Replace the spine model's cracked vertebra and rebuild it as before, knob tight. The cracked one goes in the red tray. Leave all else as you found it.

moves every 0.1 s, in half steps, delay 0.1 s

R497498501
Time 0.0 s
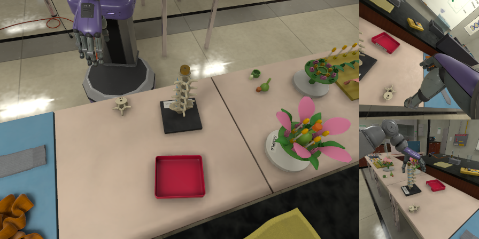C559 R449613378500600500499500400093t515490622i521603619m504605623r487605619l472601598e437572428

R497494501
R497484501e503488499
R497470501e502472501
R497456501e500458500
R497444501e502446501
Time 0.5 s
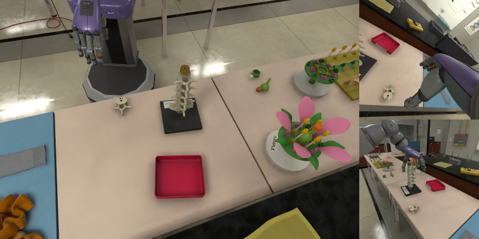C559 R449611378500600500499500400093t515490622i521603619m504605623r487605619l472601598e437570427

R497444503e500448500
R497446503e500448500
R497450501e500452500
R499452502e500454500
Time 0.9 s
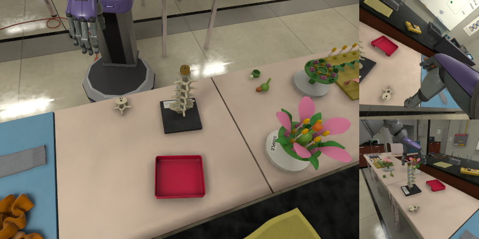C559 R449601378500600500499500400093t515490622i521603619m504605623r487605619l472601598e437560428

R499460502e502460501
R499456502e500458500
R497454501e500456500
R497458501e500460500
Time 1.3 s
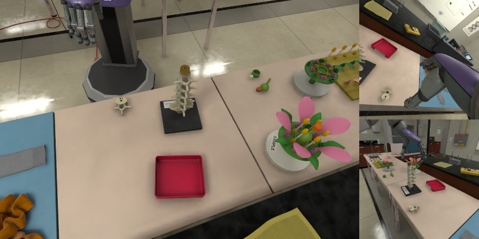C559 R449592378500600500499500400093t515490622i521603619m504605623r487605619l472601598e437552427

R497466503e499466502
R497462503e499462502
R497450501e500452500
R497450501e500450500
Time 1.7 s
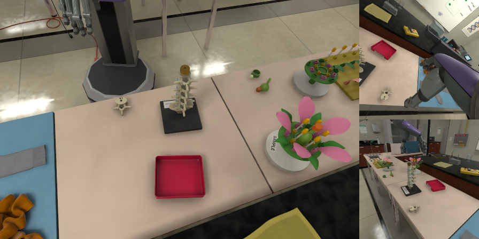C559 R449585378500600500499500400093t515490622i521603619m504605623r487605619l472601598e437545428

R497452501e502452501
R497460503e499460502
R497470501
R497484501e500484500
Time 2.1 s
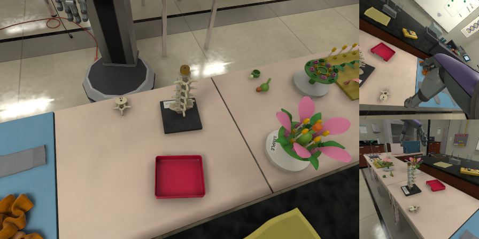C559 R449576378500600500499500400093t515490622i521603619m504605623r487605619l472601598e437536428

hold
hold
hold
hold
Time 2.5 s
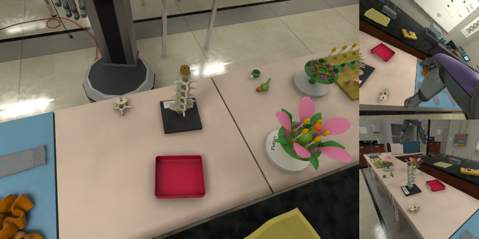C559 R449575378500600500499500400093t515490622i521603619m504605623r487605619l472601598e437534428

hold
E501508
E505531
E511560
E514581
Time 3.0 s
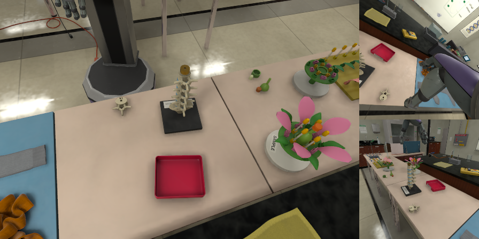C559 R449575378500600500499500400093t515490622i521603619m504605623r487605619l472601598e437534428

E514580
E510557
hold
hold
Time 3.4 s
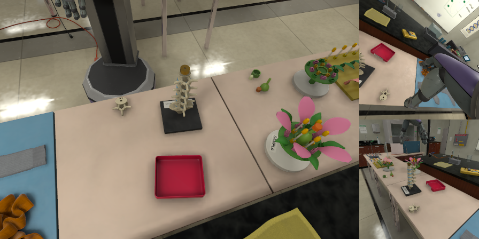C559 R449575378500600500499500400093t515490622i521603619m504605623r487605619l472601598e437534428

hold
hold
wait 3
B506499500
B516498500
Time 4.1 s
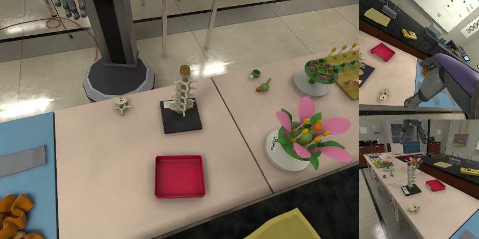C559 R449575378500600500499500400093t515490622i521603619m504605623r487605619l472601598e437534428

B530497500
B541496500
B550495500
B555494500
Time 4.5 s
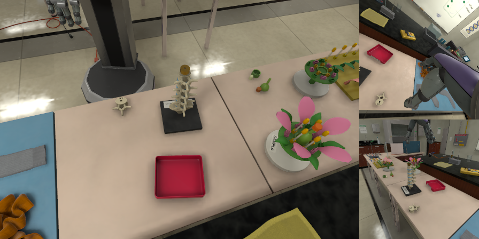C559 R448574368500600500499500400093t515490622i521603619m504605623r487605619l472601598e436534417

B557494500
B556494500
R498498504 B552494500
B543495500
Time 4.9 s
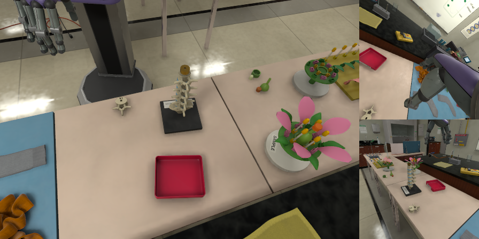C559 R445575345500600500499500400093t515490622i521603619m504605623r487605619l472601598e433534394

B532496500
B520498500
hold
hold
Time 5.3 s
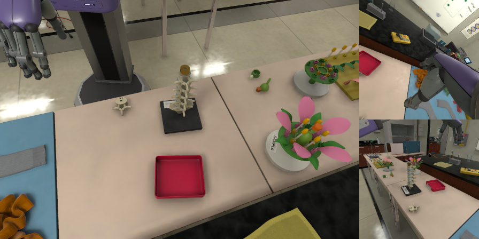C559 R443575331500600500499500400093t515490622i521603619m504605623r487605619l472601598e431534380

hold
hold
hold
hold
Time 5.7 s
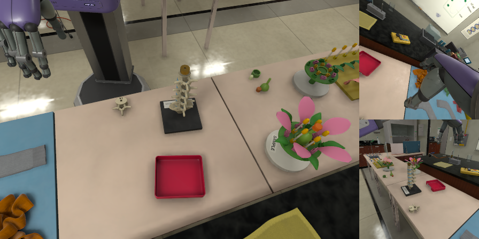C559 R444575331500600500499500400093t515490622i521603619m504605623r487605619l472601598e431534380

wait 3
Ri501500500r500490503l500497501
Ri502500500m501500500r500466500l501481506
Rm502500500r502438482l505453501
Rm502500500r503441465l509439479
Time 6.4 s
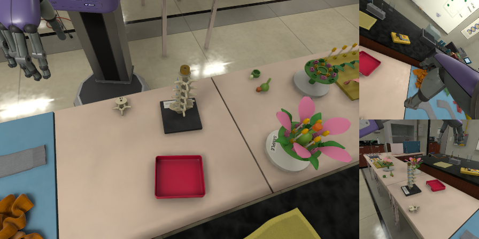C559 R444575331500600500499500400093t515490622i522603619m504605623r487594622l472596601e431534380

Ri501500500r504461459l509452470
Rr503485473l506476472
Rl503493486
Rt500501500m500499500r500498495l502498493
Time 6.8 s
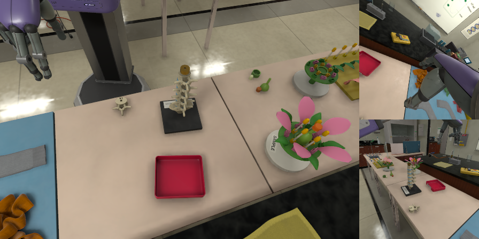C559 R444575331500600500499500400093t515490622i524603619m506605623r491532581l480534575e431534380

R506500507t500504500i500497501m500496500
R518504515t500508500i500494502m500492500r500500498
R540512527t500510500i500491503m500490500
R563518540t500511500i500492502m500489500
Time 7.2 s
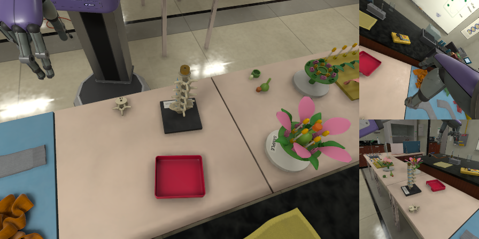C559 R445575331500600500499500400092t515494622i524601620m506601623r491531578l481532571e432535381

R584524551500498500500t500511500i500491502m500489500
R594528558500496500500t500504500i500496501m500495500
R599532562500494500500t500503500i500497501m500496500
R599534562i500496500
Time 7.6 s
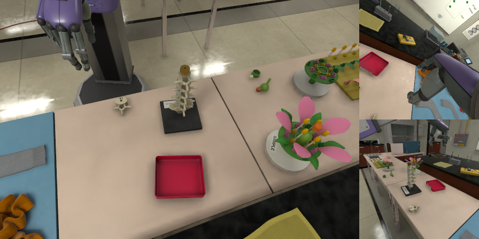C559 R460580340499600500500500400069t515506622i524591623m506589623r491532578l482532571e444539388

R600534561501496498500t500502500
R600532561501496498500t500504500m500496500
R602534561501494498500t500499500m501500500
R601534563501494498500t499500500
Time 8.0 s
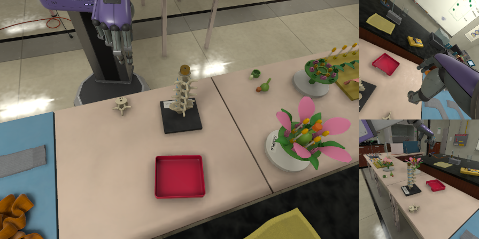C559 R479587351499600500503500400064t515508622i524587623m506587623r491532578l482532571e460544398

R600532561t500499500
R598532560500496500500m500501500
R596530559500496500500
R589528556
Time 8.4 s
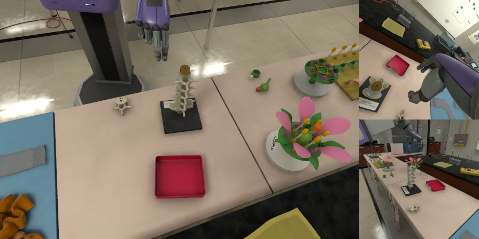C559 R498593363499600500505500400064t515508622i524587623m507587623r491532578l482532571e476550407

R571522543501498498500
R548516530
R524510515
R509504509
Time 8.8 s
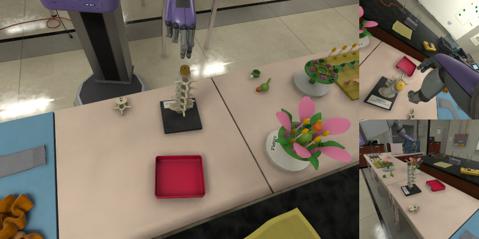C559 R514598372499600500507500400064t515508622i524587623m507587623r491532578l482532571e489554414

hold
R497498501
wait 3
R496496500
hold
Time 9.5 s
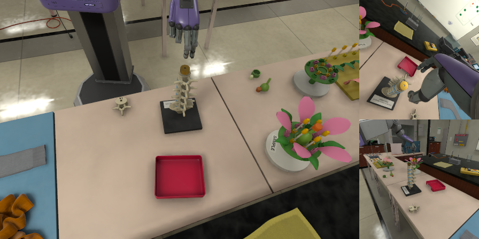C559 R514599372500600500507500400064t515508622i524587623m507587623r491532578l482532571e489554414

R496496500
hold
hold
R497506501500510500500t500503500i500497500m500498500
R497514501498522499500t500505500i500495501
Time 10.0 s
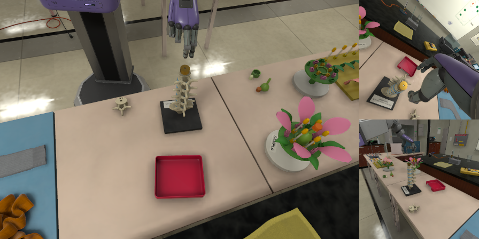C559 R514599372500600500507500400064t515508622i524587623m507587623r491532578l482532571e489554414

R497520501498534499500t501514499i500491501m500493500r500499497l501499498
R497522501500538500500t500501500i500499500m500498500r500499500l501500500
R497524501500540500500t500505499i500497499m500496499r500499499l501500499
R498526499500540500500t499494500i500505499m500502500r500500501l500501501
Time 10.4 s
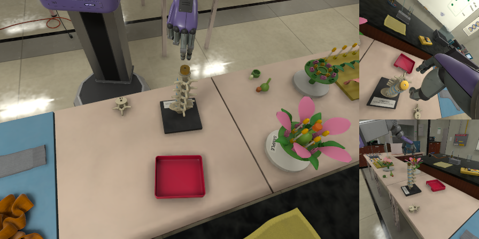C559 R514602372500600500489500401049t516517622i524580623m507583623r492531577l482532570e493557415

R498526499500542500500i500503500
R498524499500542500500
R497524501500540500500
R499526502500540500500
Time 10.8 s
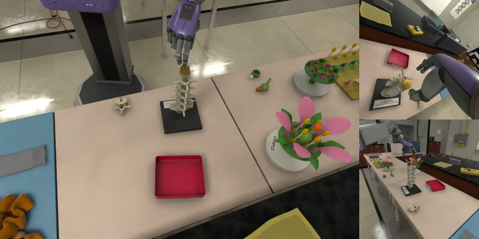C559 R514607372500600500463500407058t515512622i524584623m507584623r492531578l481532570e500561413

R497526501500540500500
R498526499500540500500
R497526501500540500500
R497524501500540500500
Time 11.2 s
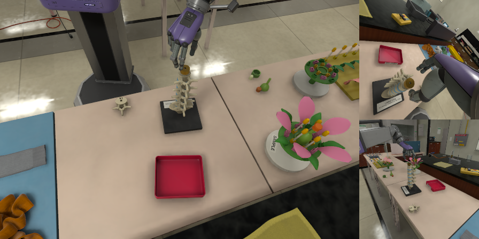C559 R514613372500600499439500420058t515511622i524584623m507584623r492531578l481532570e506566410

R497524501502540501500
R498524499503540499500
R498524499501538498500
R498520499500532500500
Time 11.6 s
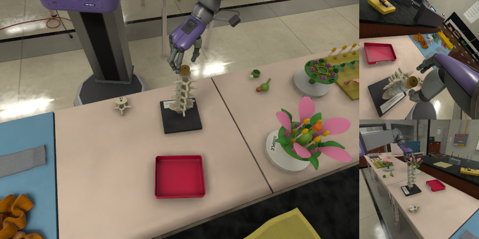C559 R514618372500600500421500439058t515511622i524584623m507584623r492531578l481532570e512570406

R497510501500520500500
hold
R497498501
hold
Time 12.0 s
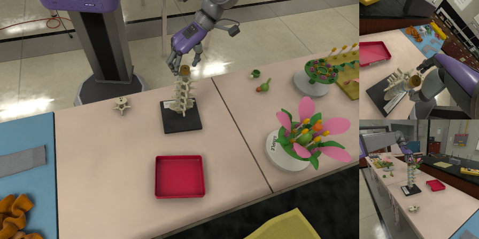C559 R514621372501600500412500452058t515511622i524584623m507584623r492531578l481533570e515572403

hold
R499506502t500503500i500497500m500496500
R501510503t500504500i500496500m500495500
R501510503i500496500m500495500
Rt500503500i500496500m500495500
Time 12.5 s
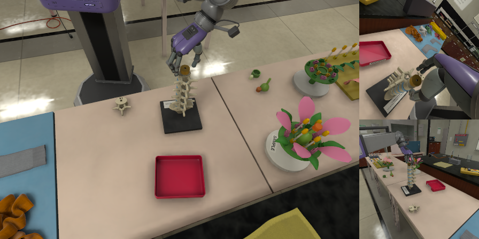C559 R514622372500600500412500452054t515513622i524582623m507581623r492531578l481533570e515573403

Ri500496500
Rt500502500
Rt500502500
Rt500505500i500496500m500497500
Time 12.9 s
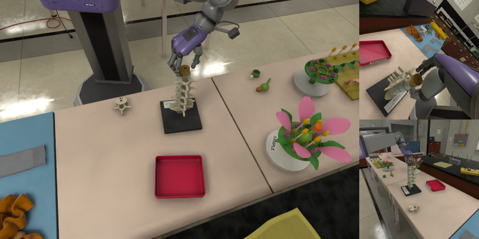C559 R514622372500600500413500452046t515516622i524577623m507577623r492531578l481533570e515574403

Rt500508500i500493500m500493500
Rt500510500i500490500m500490500
Rt500510500i500489500m500489500
Rt500510500i500494500m500494500
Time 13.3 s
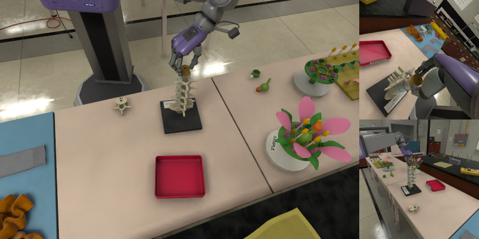C559 R514622372500600500413500452029t515525622i524569623m507569623r492531578l481533570e515574403

Rt500503499m500497499
Rt502515494i498491498m499492496r500499497l501499498
Rt503526489i498485496m499486494r500499496l502499496
R499500502500490500500t504530487i498483495m499484493r500499496
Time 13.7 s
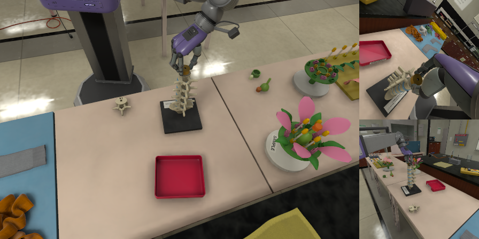C559 R514622372500600500413500452025t515527622i524566623m506567623r492531577l482532569e515574403

R499504502500476500500t504531487i498483495m499483493r500499496l502500496
R499506502500448500500i497482495r500499496l502499496
R499506502500416500500r500499496
R500506500500390500500t501529487r500499496l501499496
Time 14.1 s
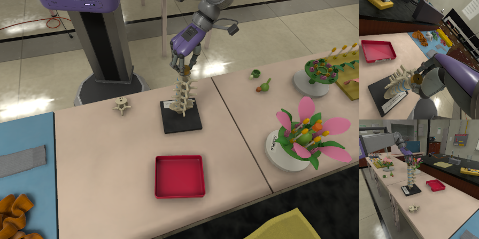C559 R514623372500600500425500434022t518528621i524566623m504565622r492529573l484531564e513574406

R500504500500378500500t497528488r500499496l500499496
R500504500500376500500
R500504500499376497500t495528488r500499496l500500498
R499504502499376497500
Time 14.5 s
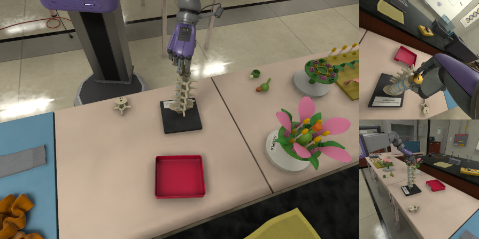C559 R514623372499600501491501400022t520529621i524566623m504565622r492528569l483530559e495575414

R499504502499376497500t495528488r500500496l501501499
R499504502499376497500
R499504502501378498500t495528488l500501499
R497504501501378498500
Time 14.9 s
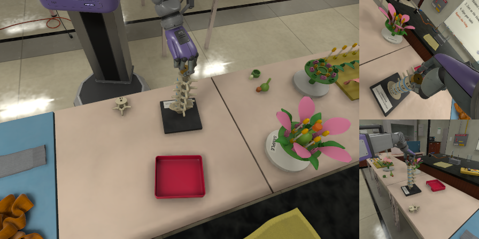C559 R514623372499600500565501424022t518529621i524565623m504565622r492528566l484531558e477575409

R497504501501376498500
R497504501501374498500t497528488r500501498
R498504499501376498500
R498504499501400498500
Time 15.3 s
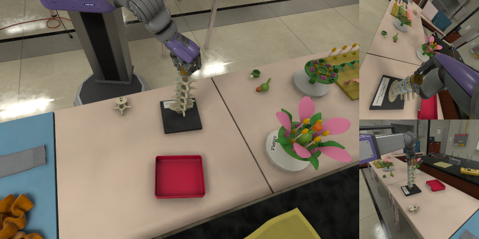C559 R514623372499600499600501492022t515528621i524564623m504565622r492528565l483531557e470575393

R498504499501442498500
hold
hold
hold
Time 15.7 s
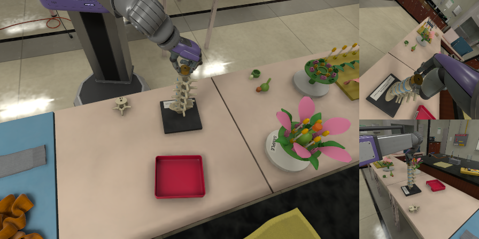C559 R514623372500600499596500527022t515527621i524564623m504565622r492529564l483531557e473575381

R498500499502504501500t498515495i498492498m501492497
R498498499502510501500t500499500i500499500m500499500r500500501
R498498499502518501500i500501500m500501500r500500501
R496498498501526498500r500500499
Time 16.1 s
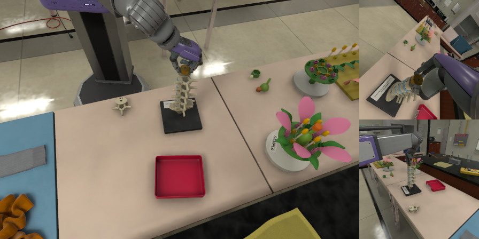C559 R515623372500600500597500523025t515525621i525564623m504566623r492529565l483531557e473574382

R496498498501548498500t500501500i500501500m500501500r500500499
R496498498500572500500t500500499i500501500m500501500
R497498501500598500500t500496500i499505500m500505500r500500501
R498496504498614499500t501492500i499510499m501509500r499500503l499501504
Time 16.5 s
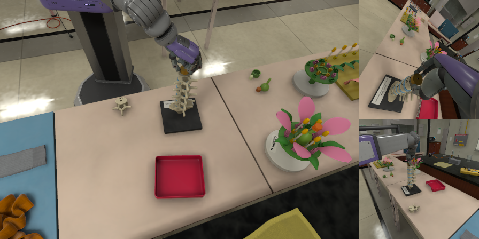C559 R514623372500600501599500489028t514525621i525567623m504567623r493529565l483531557e470574388

R498496504498624499500t501492500i499511499r499499506l499500506
R499496502498628499500t500496501i499506500m502505500r499502509l500500510
R499496502497630501500l500500506
R499496502497628501500m501501500r500502505
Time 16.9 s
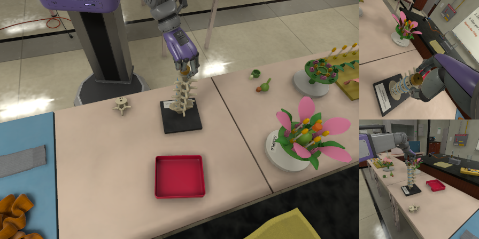C559 R514623372500600501561501421045t515517622i524577623m506576623r492529573l482531564e474575406

R499496502497630501500t500501500r500501503l500501502
R498496499497630501500r500501503l500501505
R498496499499630502500
R498496499499630502500
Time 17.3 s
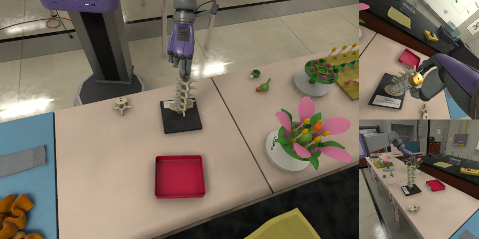C559 R514622372501600500483500401044t515518622i523577623m506577623r492531577l482532569e491574415

R498496499501630503500
R499496502501622503500
R499498502501582503500
R497498501501538503500
